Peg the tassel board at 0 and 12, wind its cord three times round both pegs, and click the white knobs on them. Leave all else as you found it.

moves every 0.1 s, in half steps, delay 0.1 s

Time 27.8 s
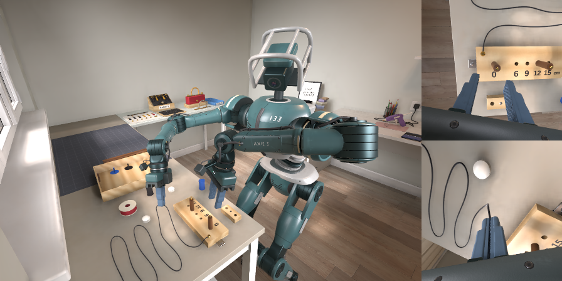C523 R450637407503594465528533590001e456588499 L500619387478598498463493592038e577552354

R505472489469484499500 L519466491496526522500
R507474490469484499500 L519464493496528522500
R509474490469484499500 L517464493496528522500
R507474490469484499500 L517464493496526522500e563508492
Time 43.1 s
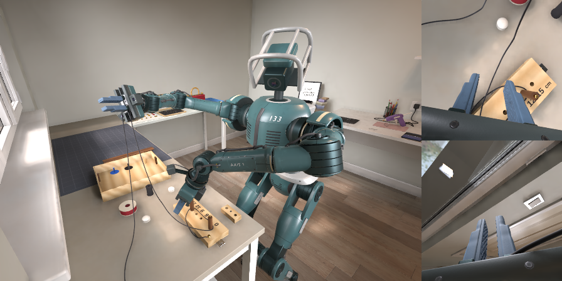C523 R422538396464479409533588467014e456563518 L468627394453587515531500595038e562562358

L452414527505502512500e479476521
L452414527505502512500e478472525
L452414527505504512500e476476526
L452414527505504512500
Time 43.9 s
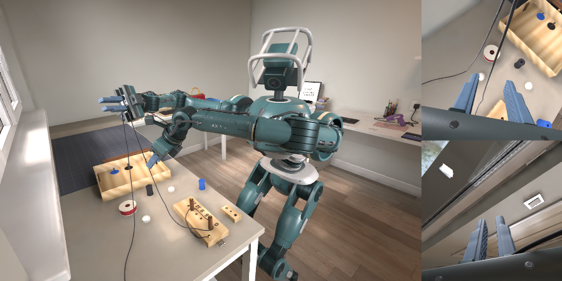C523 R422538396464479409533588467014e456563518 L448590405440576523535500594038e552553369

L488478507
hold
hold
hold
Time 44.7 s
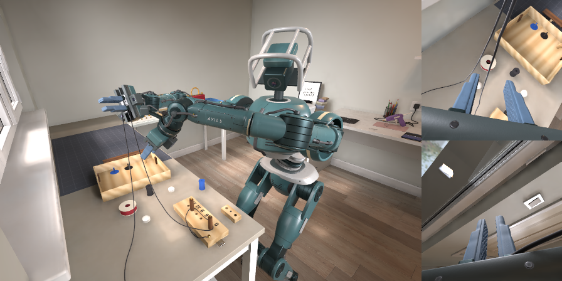C523 R423538396464479409533588467014e456563518 L443585407438574524536500593038e549554372

L468532503e475514520
L472530504
L480522503
L489512501
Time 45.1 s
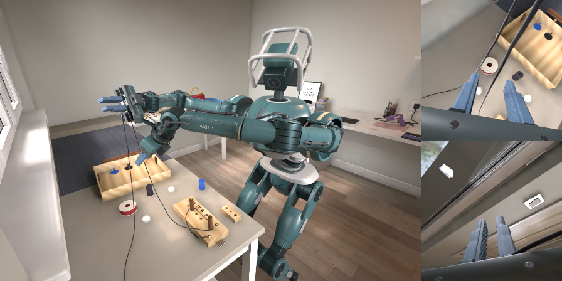C523 R422538396464479409533588467014e456563518 L437592408438575524536500593038e544557375

hold
hold
L502500501502500501462
hold
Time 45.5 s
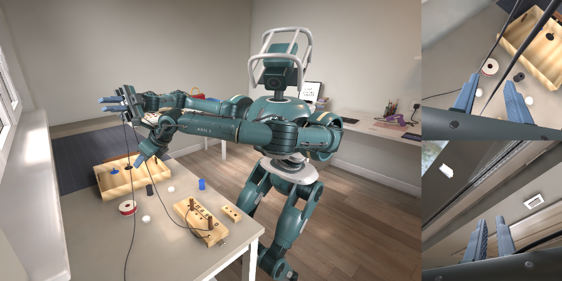C523 R422538396464479409533588467014e456563518 L436593408438574524536500593038e544558376

L500500500500500500500
hold
hold
hold
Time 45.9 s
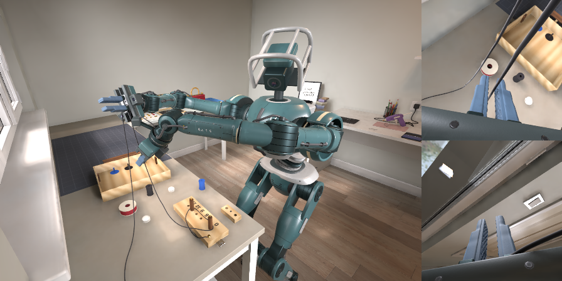C523 R422538396464479409533588467014e456563518 L436593408437574524536500593003e544558376

hold
hold
L513512504499498496500
L531526509497498491500
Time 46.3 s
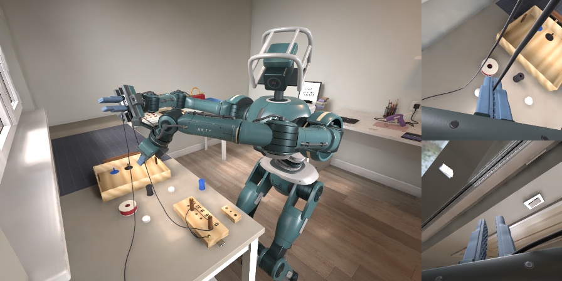C523 R422538396464479409533588467014e456563518 L436593408437574524536500593001e544558376

L552544515494496486500
L569558521492494479500e521482485
L576568525490494476500e517478493
L575572529492496477500e511484497
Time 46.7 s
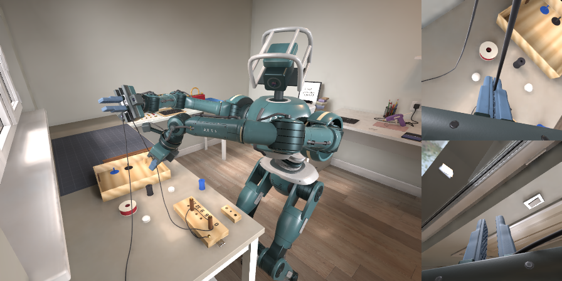C523 R423538396464479409533588467015e456563518 L449603412447583518533500595001e548554372

L565578534494496484500e505494497
L556582537497498491500e501502498
L549586540e496510499
L547584537e494512500
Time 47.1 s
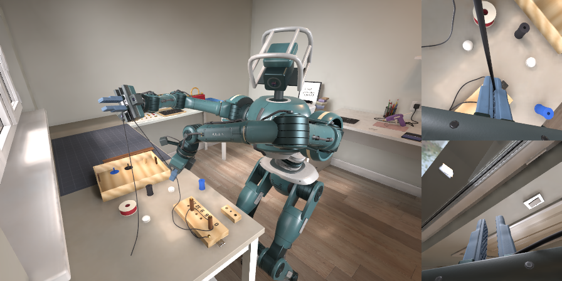C523 R423538396464479409533588467014e456563518 L462618419455588514531501595001e549553372

L556578529e502508494
L569570514e510506486
L574556489e527506473
L571544465e541506460
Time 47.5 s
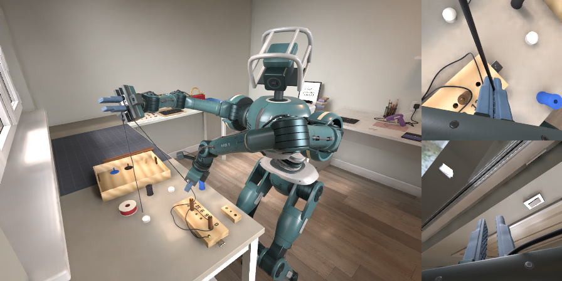C523 R422538396464479409533588467014e456563518 L474636425455588514531500595001e549555371

L570534441e556508452
L568528426e570508446
L565520421
L564516419e594526445
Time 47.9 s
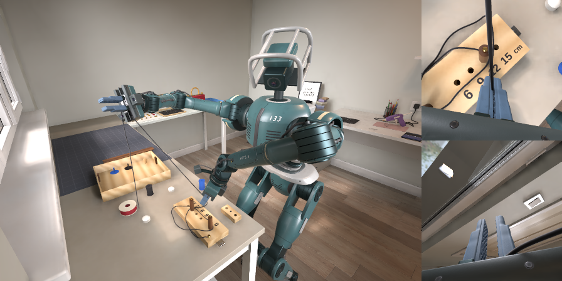C523 R422538396464479409533588467014e456563518 L490644413455588515531500595001e562556360

L562512418500500500500e603542447
L559510420e607542457
L550508425e597538470
L536508429e581530480
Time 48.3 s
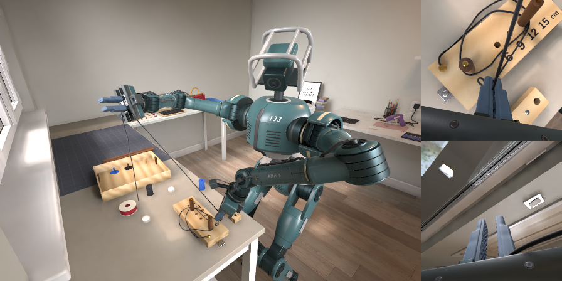C523 R423538396464479409533588467014e456563518 L504647395455588515531500595001e584564349

L510504438e540514493
L486502450
L464498460
L450492466
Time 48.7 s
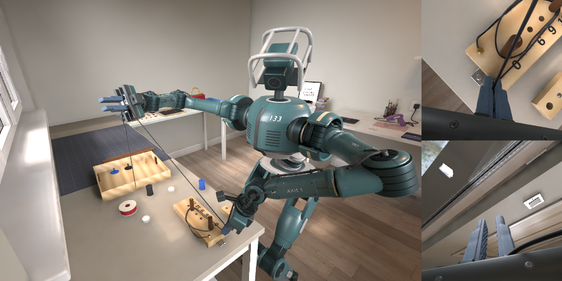C523 R422538396464479409533588467014e456563518 L506648380455588515531500595001e593568346

L434488476
L426488488
L424494511e430496517
L428502533e420496524
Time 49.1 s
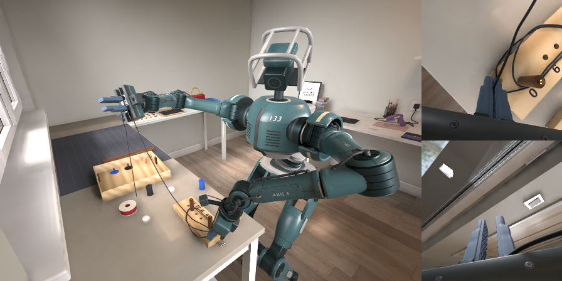C523 R422538396464479409533588467014e456563518 L493646376456588514531500595001e584568348

L438506553e427496526
L451506560
L466504552
L478502539
